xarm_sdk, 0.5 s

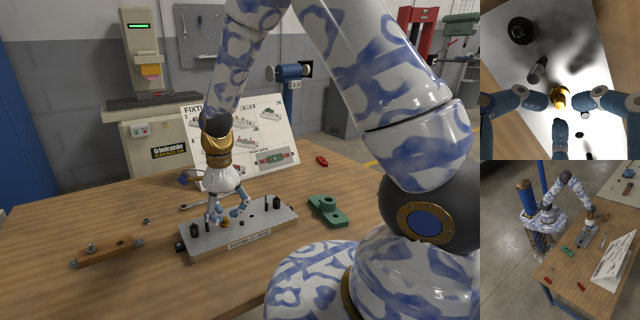R 441 112 51, -2 0 -100, 61 -79 -1, 27, tips 0 -22 133, 19 11 132, -19 11 133. Base. Camera -61 296 449, 82 -39 -41, -44 -90 -4
arm.set_servo_cartesian([441.0, 111.9, 50.9, -179.2, 0.8, 37.5])
arm.set_gripper_position(164)
arm.move_thumb(0.0, -21.9, 132.7)
arm.move_index(18.6, 10.8, 132.4)
arm.move_middle(-18.8, 11.1, 132.7)
base.move(0.0, 0.0, 0.0)

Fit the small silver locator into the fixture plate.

arm.set_servo_cartesian([451.8, 157.4, 98.1, -180.8, -6.0, 37.6])
arm.move_thumb(0.0, -21.8, 132.7)
arm.move_index(18.6, 10.6, 132.7)
arm.move_middle(-18.9, 11.0, 132.8)
